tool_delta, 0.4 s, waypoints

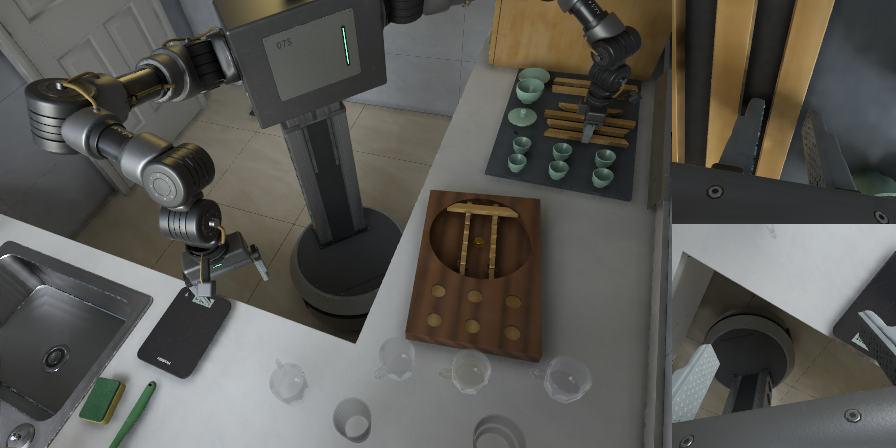R -313 713 435, 0 100 0, -94 0 -35, 110. L 595 977 1013, 0 100 0, -40 0 -92, 31. Base. Camera 1010, -12 78 61, 99 16 0

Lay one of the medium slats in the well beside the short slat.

R500500500 L499500500500500500485 B500500500
